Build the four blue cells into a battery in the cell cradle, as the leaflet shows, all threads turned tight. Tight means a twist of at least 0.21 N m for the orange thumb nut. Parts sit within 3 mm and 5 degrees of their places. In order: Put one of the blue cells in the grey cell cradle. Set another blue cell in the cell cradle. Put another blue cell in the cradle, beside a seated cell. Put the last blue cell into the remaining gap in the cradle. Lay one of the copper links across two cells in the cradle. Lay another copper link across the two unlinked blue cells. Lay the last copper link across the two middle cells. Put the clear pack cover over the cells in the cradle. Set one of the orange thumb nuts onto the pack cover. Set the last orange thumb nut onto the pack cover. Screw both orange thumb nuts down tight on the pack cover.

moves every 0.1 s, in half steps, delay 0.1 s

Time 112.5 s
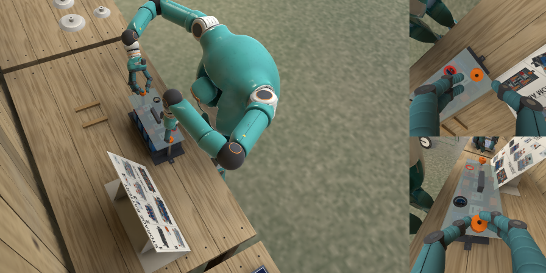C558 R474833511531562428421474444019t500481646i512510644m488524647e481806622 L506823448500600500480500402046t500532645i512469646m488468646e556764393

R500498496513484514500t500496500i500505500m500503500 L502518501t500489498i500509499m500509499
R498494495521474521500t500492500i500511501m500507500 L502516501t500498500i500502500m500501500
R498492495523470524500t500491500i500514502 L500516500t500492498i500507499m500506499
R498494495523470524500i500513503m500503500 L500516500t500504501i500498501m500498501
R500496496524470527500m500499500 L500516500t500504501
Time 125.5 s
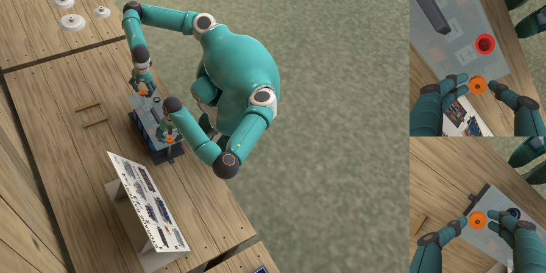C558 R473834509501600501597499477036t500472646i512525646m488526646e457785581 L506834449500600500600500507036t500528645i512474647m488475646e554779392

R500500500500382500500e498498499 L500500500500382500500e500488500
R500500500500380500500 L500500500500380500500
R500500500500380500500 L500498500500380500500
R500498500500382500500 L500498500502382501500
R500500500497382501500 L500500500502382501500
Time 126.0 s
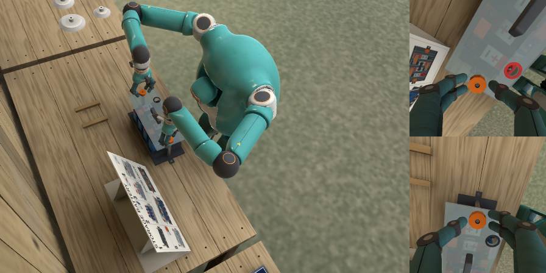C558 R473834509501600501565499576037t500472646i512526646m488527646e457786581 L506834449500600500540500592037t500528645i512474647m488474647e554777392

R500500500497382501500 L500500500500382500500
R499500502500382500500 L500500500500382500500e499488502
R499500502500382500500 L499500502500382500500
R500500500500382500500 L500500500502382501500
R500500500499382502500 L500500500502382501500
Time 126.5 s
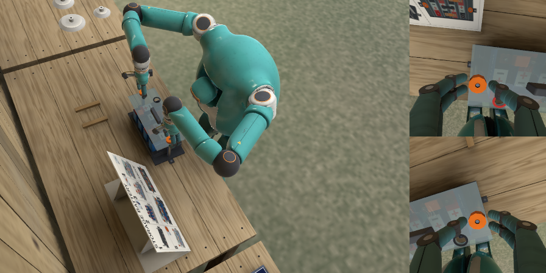C558 R473834510501600500464500593037t500472646i512526646m488527646e457787581 L506834449500600500437500578037t500528645i512474647m488474647e554775392

R500500500500382500500 L500500500500382500500e502488501
R500500500500380500500 L500500500500380500500
R500498500498380499500 L498498499500380500500
R500500500498382499500 L500500500503382499500
R500500500500382500500 L500500500502382501500
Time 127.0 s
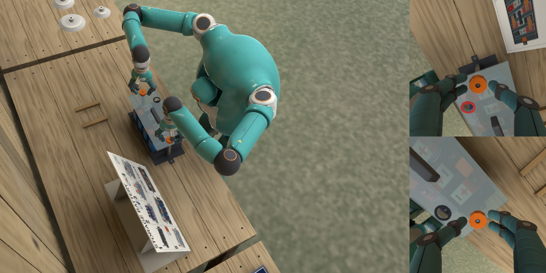C558 R473833510501600500401501510037t500472646i512526646m488527646e457789581 L506834449500600500402500480037t500528645i512474647m488474647e555773392

R500500500499382502500 L500500500500382500500e502486501
R500500500499382502500 L500500500500380500500
R500500500500382500500 L500498500500382500500
R500500500500380500500 L500500500502382501500
R500500500500380500500e499496502 L500500500502380501500
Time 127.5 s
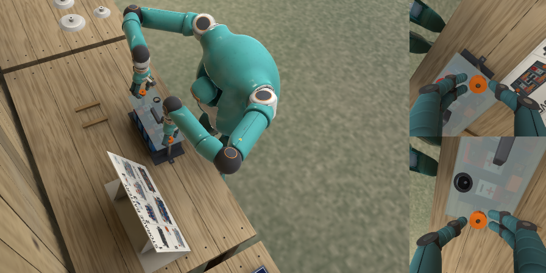C558 R473833510501600500445501417037t500472646i512526646m488527646e457790581 L506834449500600500472500404037t500528645i512474647m488474647e555771393

R500500500500390500500 L500500500502390501500
R500500500500430500500 L500500500500430500500
L500500500e499490502
R500500500500496500500
hold
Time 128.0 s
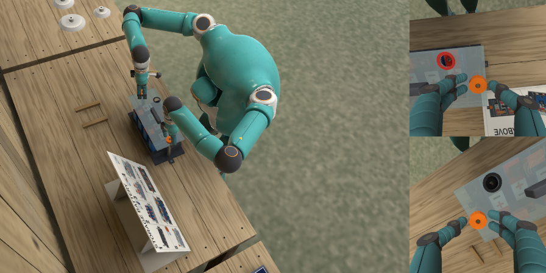C558 R473834510501600501506501400037t500472646i512526646m488527646e457790581 L506834449500600500535500406037t500528645i512474647m488474647e555769393

Rt500504500i500497500m500497500 Lt500496500i500504500m500505500
R500500500500506500500t500511500i500490500m500489500 L500500500500504500500t500489500i500510500
R500500500500510500500t500505499i500497500m500497500 L500500500500510500500i500507500m500505500
R500500500500514500500t500502500m500498500 L500500500500514500500t500501500i500505500m500505500
R500500500500524500500i500496501 L499500502500524500500i500504500m500505500
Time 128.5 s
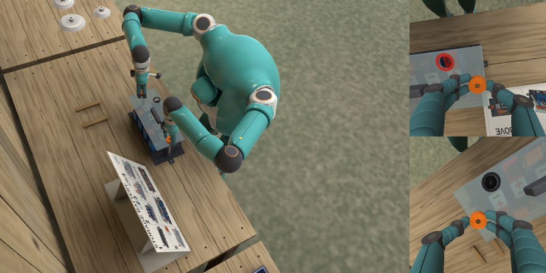C558 R473833510501600501501501400026t500478646i512521646m488521647e457790581 L506834449500600500531500405025t500522646i512480647m488479647e555768393

R500500500500560500500i500496500 L499500502500560500500t500494498i500503499m500503499
R500500500500596500500i500496500 L499500502500596500500t500484496i500508498m500506498
R500500500500614500500t500504499i500498499m500497500 L500500500500614500500t500479493i500513495m500510496
R497500501500618500500t500511496i500493497m500492498 L500500500498618499500i500515494m500511495
R499500502500620500500t500517494i500489496m500488496 L501500503498620499500t500481492i500517493m500513495
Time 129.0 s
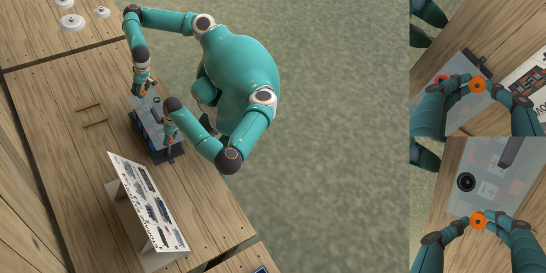C558 R473833509501600500434501425025t500478646i512519647m488521646e457789581 L506834448500600500459500409022t500520645i512481647m488482646e555771392

R499500502500618500500t500514495i500491497m500492497 L501500503498618499500t500483494i500514495m500511496e500504500
R499500502500618500500t500515494i500489496m500491497 L502500501500618500500t500485495i500512496m500508497
R499500502501618498500t500516494i500488496m500490497 L502500501500618500500t500483493i500513495m500510496
R499500502501620498500t500518493i500486495m500489496 L502500501498620499500t500485494i500512495m500509497
R499498502503620499500 L502500501498620499500t500483493i500513495m500510496
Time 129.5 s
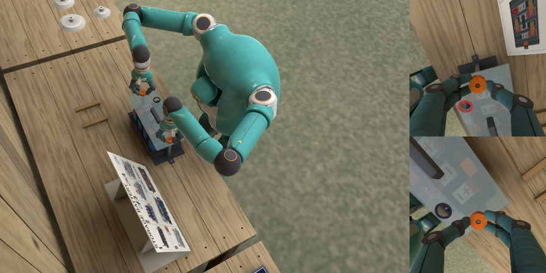C558 R473834509501600500403501524021t500480645i512518646m488519646e457789582 L506834449500600500400500493021t500521645i512482646m488483646e555773392

R499498502502620501500i500487495e497488501 L502500501498620499500t500481492i500515494m500511496e498504499
R501500503502620501500 L502500501498618499500t500480492i500516494m500512496
R501498503500618500500 L502500501500618500500
R501498503501618498500 L502500501500620500500t500481492
R501500503501620498500 L503500499498620499500
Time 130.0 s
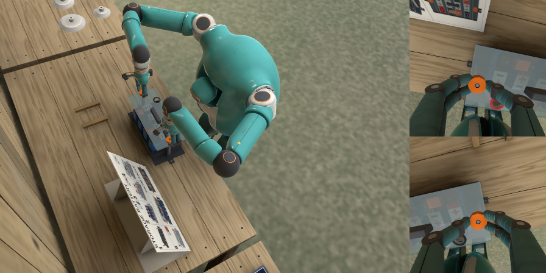C558 R472834509500600500477500597021t500480645i512518646m488518646e457787581 L506834449500600500449500586021t500520645i512482646m488483646e554775392

R501500503502618501500 L503500499498618499500t500486495i500512496m500508497e500502500
R502498501502618501500 L500500500500618500500
R502498501501618498500 L500500500500618500500t500484494i500514495m500510497
R502500501501618498500 L501500498498618499500t500483493m500511496
R502498501500618500500 L500500500497618501500t500487495i500512496m500508497
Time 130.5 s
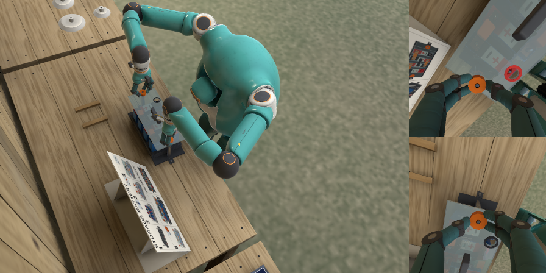C558 R472834509501600501575499566021t500480645i512518646m488518646e457786581 L506834449500600500552500585021t500520645i512481647m488482646e555777392

R502498501500620500500e501488503 L500500500500620500500
R503500499501620498500 L500500500500620500500
R503500499501620498500t500515494i500489496m500491497 L500500500500620500500e500500500
R503498499500618500500t500513495i500491497m500493498 L500500500500618500500
R501498498500618500500t500515494i500490497m500491497 L500500500500618500500t500485494m500509497
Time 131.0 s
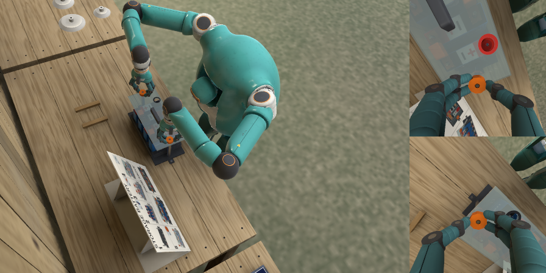C558 R473834510501600501593499463021t500480645i512518646m488518646e457785582 L506834449500600500600500493021t500520645i512481647m488482646e554779392

R501500498500612500500t500517493i500488496m500490496 L499500502499612502500t500486495m500508498
R501500498500570500500t500518492m500489496 L499500502499570502500
R500498500500526500500i500487495 L499500502500526500500m500509497
Lt500483494i500514495m500510497
Rt500515494i500489496m500491497 Lt500481493i500516494m500512496
